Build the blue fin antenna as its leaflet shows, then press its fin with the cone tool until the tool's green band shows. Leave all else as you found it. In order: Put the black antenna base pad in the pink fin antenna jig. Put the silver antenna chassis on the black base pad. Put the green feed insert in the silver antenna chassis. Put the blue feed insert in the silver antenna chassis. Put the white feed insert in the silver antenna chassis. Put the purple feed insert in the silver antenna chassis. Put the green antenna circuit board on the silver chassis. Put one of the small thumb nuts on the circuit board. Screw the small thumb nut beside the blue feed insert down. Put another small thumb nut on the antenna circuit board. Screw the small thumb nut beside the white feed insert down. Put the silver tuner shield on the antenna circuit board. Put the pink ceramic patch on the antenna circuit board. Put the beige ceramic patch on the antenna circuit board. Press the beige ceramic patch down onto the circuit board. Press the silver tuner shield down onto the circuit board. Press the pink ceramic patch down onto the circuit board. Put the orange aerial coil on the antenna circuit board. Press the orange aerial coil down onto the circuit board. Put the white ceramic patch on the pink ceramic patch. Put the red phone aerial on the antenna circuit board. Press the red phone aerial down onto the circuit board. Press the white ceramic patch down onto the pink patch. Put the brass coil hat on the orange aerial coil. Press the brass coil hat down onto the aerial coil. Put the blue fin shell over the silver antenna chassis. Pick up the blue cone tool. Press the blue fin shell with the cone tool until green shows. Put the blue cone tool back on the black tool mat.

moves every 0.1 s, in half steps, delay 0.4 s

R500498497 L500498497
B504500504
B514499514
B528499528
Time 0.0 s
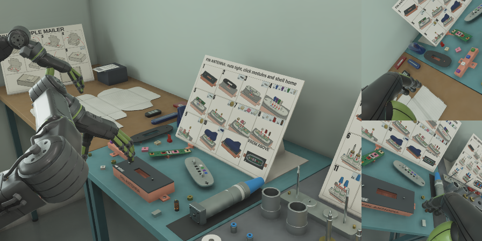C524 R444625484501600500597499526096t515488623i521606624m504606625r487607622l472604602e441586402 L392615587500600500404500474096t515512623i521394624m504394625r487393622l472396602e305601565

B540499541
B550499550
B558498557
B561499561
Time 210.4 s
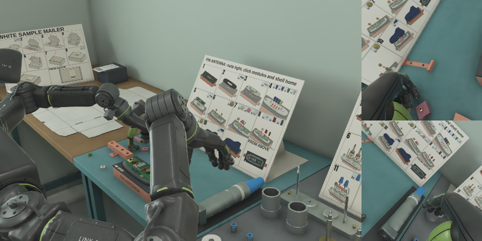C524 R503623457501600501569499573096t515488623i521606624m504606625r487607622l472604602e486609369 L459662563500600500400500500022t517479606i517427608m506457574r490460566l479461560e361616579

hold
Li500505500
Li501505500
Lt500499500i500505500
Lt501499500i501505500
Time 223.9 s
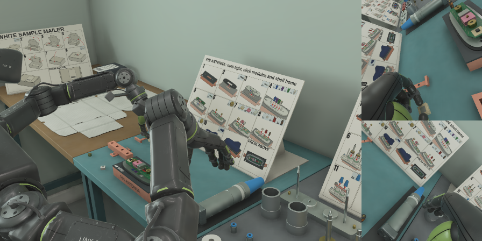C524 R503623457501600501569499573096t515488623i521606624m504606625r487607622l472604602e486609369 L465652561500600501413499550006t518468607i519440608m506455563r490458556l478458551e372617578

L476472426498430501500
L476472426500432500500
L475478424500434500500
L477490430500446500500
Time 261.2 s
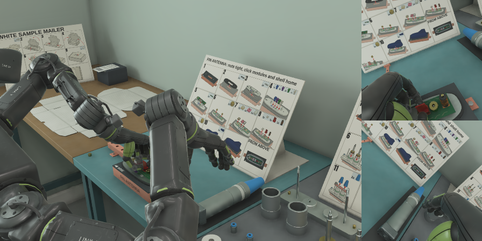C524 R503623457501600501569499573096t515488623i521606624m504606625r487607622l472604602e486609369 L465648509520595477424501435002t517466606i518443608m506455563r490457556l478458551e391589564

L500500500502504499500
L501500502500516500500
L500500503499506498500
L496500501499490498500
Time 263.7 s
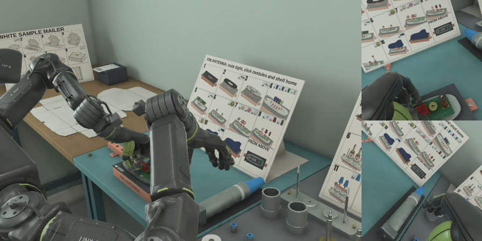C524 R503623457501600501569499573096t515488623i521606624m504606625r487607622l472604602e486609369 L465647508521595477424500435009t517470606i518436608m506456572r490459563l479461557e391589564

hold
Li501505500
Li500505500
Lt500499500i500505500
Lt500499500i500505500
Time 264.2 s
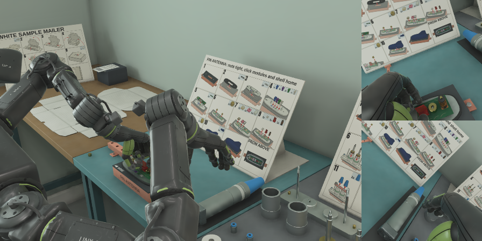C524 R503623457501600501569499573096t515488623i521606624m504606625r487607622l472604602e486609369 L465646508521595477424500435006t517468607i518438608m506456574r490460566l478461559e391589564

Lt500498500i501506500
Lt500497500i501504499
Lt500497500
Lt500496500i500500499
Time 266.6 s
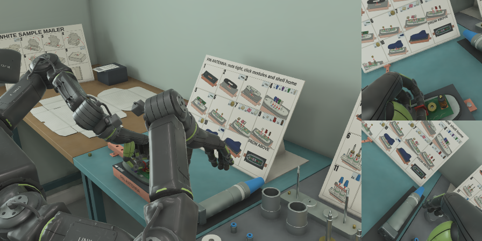C524 R503623457501600501569499573096t515488623i521606624m504606625r487607622l472604602e486609369 L466648508522595477424501435000t518461603i521448606m506457565r490459558l478459552e392589564

L497514502t499513507i496486506m500500506r500501506l501501505
L497512502t499514507i495489505m500500505
L497492500t498514506i498500500l500500503
L496470498500500500500t498513507i500504499m500500502r500500502l500500502
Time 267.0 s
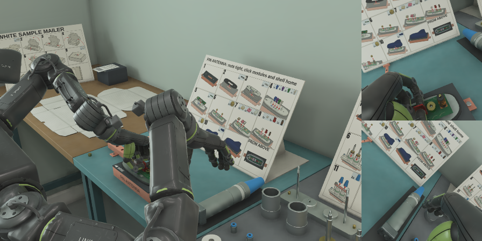C524 R503623457501600501569499573096t515488623i521606624m504606625r487607622l472604602e486609369 L466649508522595477424501435000t518464602i521442605m506457568r490459559l478460554e392589564

L500456500499498496500t499499501r500500502l500500502
L498462501t500492498
L498478501500500497500t500491497
Lt501494498
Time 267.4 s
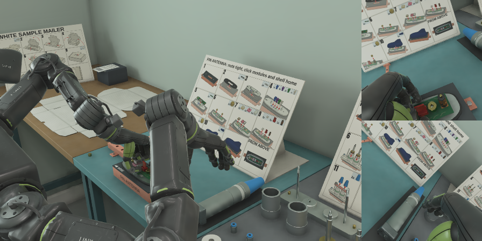C524 R503623457501600501569499573096t515488623i521606624m504606625r487607622l472604602e486609369 L466646508521595477424501435017t517478608i517435609m506457573r491460564l478460558e391588563

hold
hold
L488498511508502507500t500499501i501505500
L481496521516504515500t500498501e494478492
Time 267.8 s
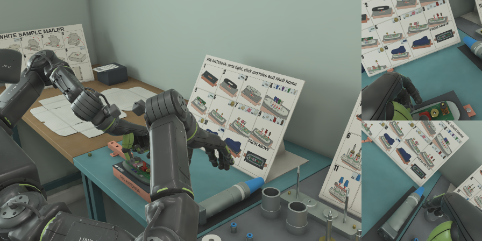C524 R503623457501600501569499573096t515488623i521606624m504606625r487607622l472604602e486609369 L466641508523595477425502434008t517470606i518437608m506457574r491460566l479461559e390586563

L477496529525508521500t500498500i501506499e497470485
L477500529530510525500t500497500i500506500e503470480
L479508523525508521500t500497500i500505500
L485514516515504514500t500497500i500505500
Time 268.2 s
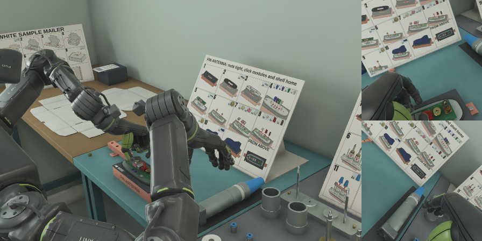C524 R503623457501600501569499573096t515488623i521606624m504606625r487607622l472604602e486609369 L464641510517597482424501436004t518468607i519440608m506457574r491460566l479461559e389584563

L491518509508502507500t500497500i501504500
L497520502t500497500
L498522501t500497500
L497524500t500496500i500501500
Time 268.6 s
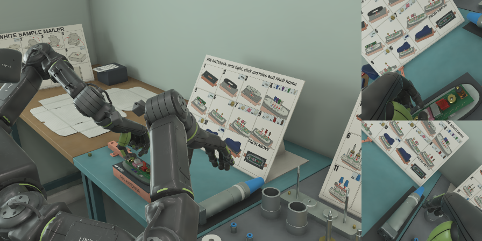C524 R503623457501600501569499573096t515488623i521606624m504606625r487607622l472604602e486609369 L459643516502600498420500440000t518464607i519446608m507457574r491460566l479461559e390580560

L496524501
hold
Lt500497501
hold
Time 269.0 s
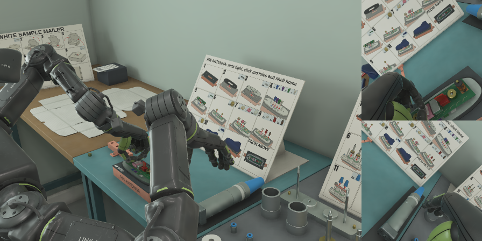C524 R503623457501600501569499573096t515488623i521606624m504606625r487607622l472604602e486609369 L459646516502600500420501440000t517462606i520449607m507457574r491460566l479461559e391582560

L497516502t500506501i498490501
L492492506t500515500i497481500
L487468512500502503500t500517500i496478500
L471460528500504500500t500513501i498485500
L451472545502506499500t500503500i500498500e428498533
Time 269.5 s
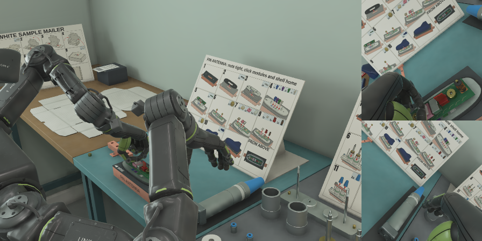C524 R503623457501600501569499573096t515488623i521606624m504606625r487607622l472604602e486609369 L459646516502600500420501440000t517460605i519448607m507457574r491460566l479461559e391582560

L435492560500508500500t500498501i500504501e407514543
L427504570500510500500t500497500i501505501e392532549
L424514573500512500500e383546546
L424518573500514500500e375556536
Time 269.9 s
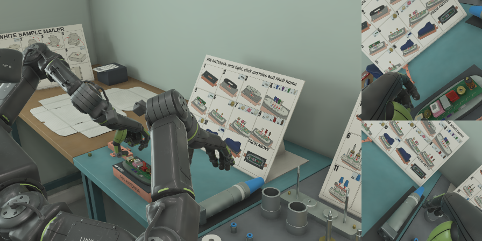C524 R503623457501600501569499573096t515488623i521606624m504606625r487607622l472604602e486609369 L453640521501600500418501442020t517477606i517427607m506457574r491460566l479461559e381581564

L424518573500514500500e372564524
L423520571500512500500e371568510
L425524570501512502500
L427528570501512502500
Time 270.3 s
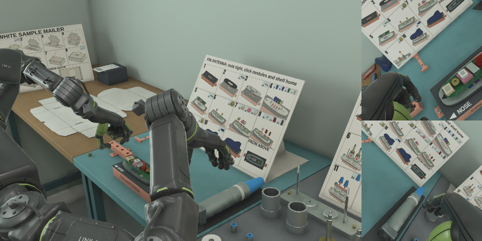C524 R503623457501600501569499573096t515488623i521606624m504606625r487607622l472604602e486609369 L437643537501600499413501450015t517474606i518432608m506457574r491460566l479461559e356590574

L438538560500510500500
L448546548500508500500
L470544530
L489538513501502502500
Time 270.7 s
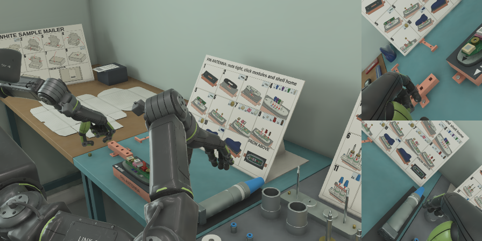C524 R503623457501600501569499573096t515488623i521606624m504606625r487607622l472604602e486609369 L421648552501600500409501458015t517474606i518432608m506457574r491460566l479461559e329606574

L498522501
hold
hold
hold
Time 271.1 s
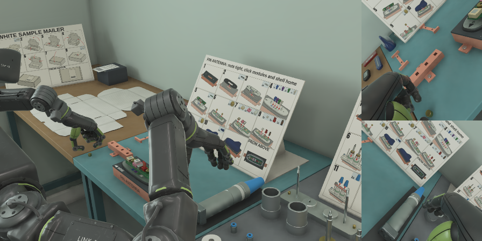C524 R503623457501600501569499573096t515488623i521606624m504606625r487607622l472604602e486609369 L414658559501600499407501462015t517474606i518432608m506457574r491460566l479461559e317615570

hold
hold
L503500500
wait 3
L500508500
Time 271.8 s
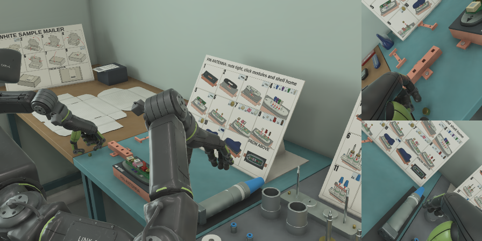C524 R503623457501600501569499573096t515488623i521606624m504606625r487607622l472604602e486609369 L414659559501600500407501462015t517474606i518432608m506457574r491460566l479461559e317616570

L500516500500502500500
L500516500
L500510500
L500504500
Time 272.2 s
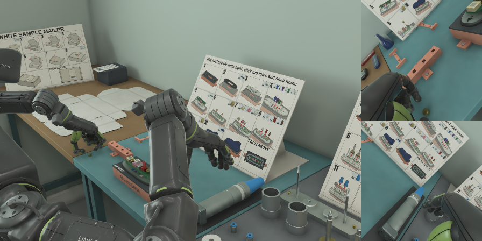C524 R503623457501600501569499573096t515488623i521606624m504606625r487607622l472604602e486609369 L414659559501600500408501462015t517474606i518432608m506457574r491460566l479461559e318616570

hold
hold
Lt500498500i500505500
hold
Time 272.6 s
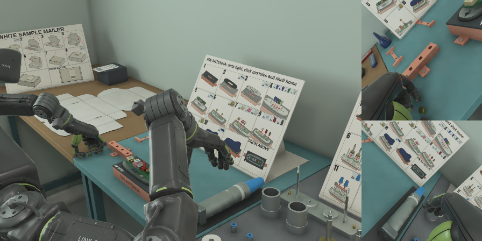C524 R503623457501600501569499573096t515488623i521606624m504606625r487607622l472604602e486609369 L414662559501600500407500463015t517474606i518432608m506457574r491460566l479461559e317616570

Li500505500
Lt501497500i501505500
Li501505500
Lt500497500i501505500
Lt500497500i501505500
Lt499496500i500505500
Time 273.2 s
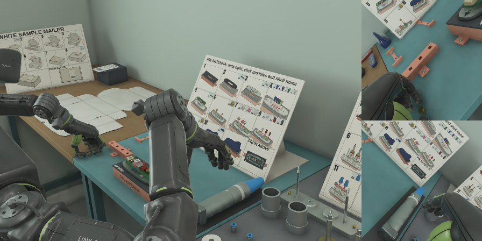C524 R503623457501600501569499573096t515488623i521606624m504606625r487607622l472604602e486609369 L414662559501600500407500463010t517472606i518437608m507457574r491460566l479461559e317616570

Lt500496500i500505500
Lt500500499i500501499
Lt501498498i501503497m500500498r500499498l500500499
Li501504497m500500497r500500497l501500497
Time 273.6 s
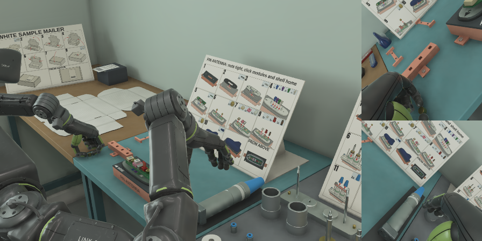C524 R503623457501600501569499573096t515488623i521606624m504606625r487607622l472604602e486609369 L414662559501600500407500463003t518468607i519443608m507457574r491460566l479461559e317616570

L500496500t500496498m500500497
L500490500i501505498m500500497r500500497
L500482500m500500497r499500497l500500498
L500478500m500500497l500500498
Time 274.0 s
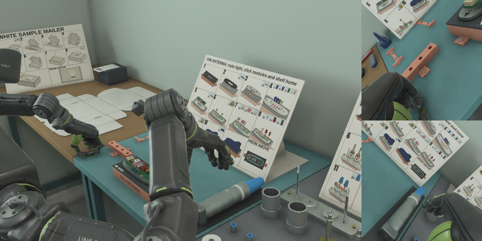C524 R503623457501600501569499573096t515488623i521606624m504606625r487607622l472604602e486609369 L414662559501600500407500463002t518467606i519444608m507457573r491460565l479461559e317616570

L500482500m500500497r500500497l500500498
Lm500500497l500499498
hold
Lm500499498r500499498l500499498
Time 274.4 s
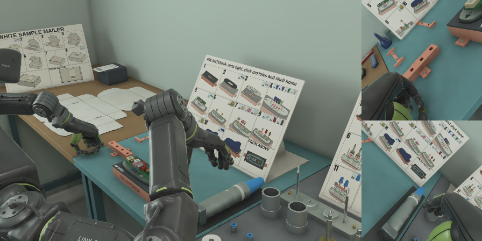C524 R503623457501600501569499573096t515488623i521606624m504606625r487607622l472604602e486609369 L414660559501600500407501463001t518466606i519444608m507457569r490460561l479460556e317616570

hold
L509496491
L522488476t500498499r499498499
L539480459
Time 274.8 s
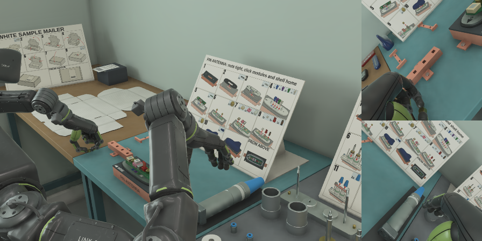C524 R503623457501600501569499573096t515488623i521606624m504606625r487607622l472604602e486609369 L414658559501600500407501463001t518466606i519444609m507456565r490460559l479459553e317616570

L555472443e588440525
L567466432
L570464427
L573464424
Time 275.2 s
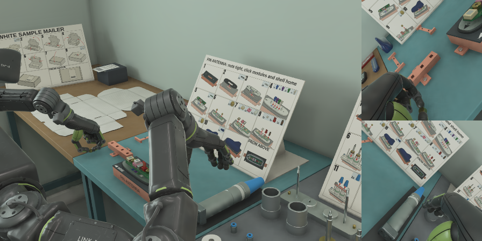C524 R503623457501600501569499573096t515488623i521606624m504606625r487607622l472604602e486609369 L419656554501600500407500463001t518466606i519444609m507456565r490458557l478459552e324612573

L572464425e619434487
L572464425499500498500e616438475
L571464424e610444467
L571464424e605452458
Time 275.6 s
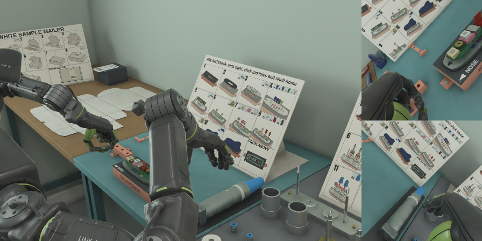C524 R503623457501600501569499573096t515488623i521606624m504606625r487607622l472604602e486609369 L434649539500600500407500463001t518466606i519444609m507456565r490458557l478459552e349597576

L572462425e600458450
L572464425e593464445
L571468424e587470439
L565480430500500497500e578480441
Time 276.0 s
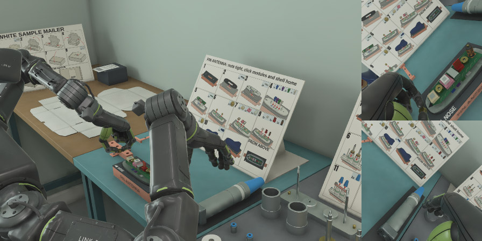C524 R503623457501600501569499573096t515488623i521606624m504606625r487607622l472604602e486609369 L450641523501600500407500462001t518466606i519444609m507456565r490458557l478459552e373584569

L555494440e567490449
L538510460
L519526479
L505526494
